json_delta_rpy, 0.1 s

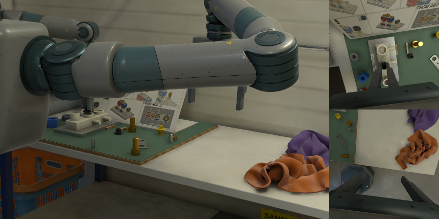R 417 -434 220, 0 0 -100, 0 -100 0, 128. L 592 133 95, 1 0 -100, 0 -100 0, 17. Base. Camera -775 -967 495, 84 49 -23, 51 -86 4

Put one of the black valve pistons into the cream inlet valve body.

{"left": {"position": {"x": 0.0, "y": 0.0, "z": -2.1}, "grip": 0.00}}
